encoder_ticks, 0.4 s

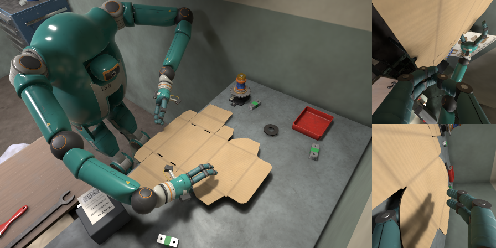R joints 67 42 -45 33 -42 59 98, 700 -218 904, 45 81 -39, 31 26 91, 50, tips 0 -34 145, 12 33 146, -12 33 147. L joints 79 53 -97 118 -39 -17 -39, 411 -59 901, 31 -89 -35, 57 -12 81, 0, tips 0 2 143, 12 -1 145, -12 -2 144. Torso joints 472. Base. Camera 896 -593 1614, -38 57 -72, 88 46 -10
2813,2524,1531,2421,1568,2719,3168,50,0,-34,145,12,33,146,-12,33,147,2947,2648,943,3389,1607,1855,1606,0,0,2,143,12,-1,145,-12,-2,144,472,0,0,2048

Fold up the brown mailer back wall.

2797,2541,1535,2468,1565,2700,3154,56,0,-37,145,12,36,146,-12,36,147,3144,2500,866,3261,2034,1806,1741,0,0,5,144,12,-2,146,-12,-4,146,472,0,0,2048
